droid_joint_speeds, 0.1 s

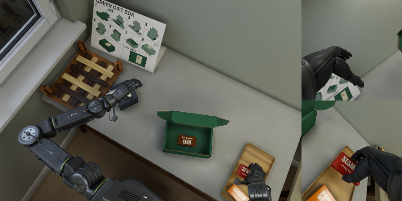R joints 87 73 -92 112 65 -55 39, 526 -310 105, 0 0 -100, 99 14 0, 47, tips 13 8 104, 18 68 105, 3 68 105, -10 68 102, -23 64 92. L joints 134 105 -142 129 -7 -13 92, 496 321 209, 72 -31 -62, -64 7 -77, 80, tips 12 7 104, 18 -85 105, 3 -86 106, -10 -86 102, -23 -85 87. Torso joints 610. Base. Camera 145 -39 1316, 30 23 -93, 61 -79 0

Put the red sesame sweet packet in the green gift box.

[0.05, -0.39, -0.04, 0.24, -0.19, -0.15, 0.37, 0.60, 0.000, 0.000, 0.000, 0.000, 0.000, 0.000, 0.000, 0.000, 0.000, 0.000, 0.000, 0.000, 0.000, 0.000, 0.000, 0.00, 0.00, 0.00, 0.00, 0.00, 0.00, 0.00, 0.00, 0.000, 0.000, 0.000, 0.000, 0.000, 0.000, 0.000, 0.000, 0.000, 0.000, 0.000, 0.000, 0.000, 0.000, 0.000, 0.001, 0.000, 0.000, 0.00]
